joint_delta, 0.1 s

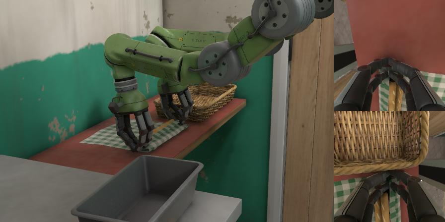R joints -13 -17 57 54 122 136 -34, 420 -146 27, -18 -16 -97, -98 9 17, 0, tips 18 -3 148, 18 7 148, -18 9 148, -18 -7 148. L joints -12 -9 46 61 130 136 -43, 439 118 24, -17 1 -98, 98 -6 -17, 0, tips 18 3 147, 18 -7 148, -18 -8 148, -18 7 148. Torso joints 813. Base. Camera -115 1181 452, 39 -88 -27, -92 -40 -2

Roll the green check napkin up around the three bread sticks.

R496486525505483521488500t500520489i500470483m500471484r500529483 L503481529510483523480500t500480489i500529483m500530482r500470482 B500500500
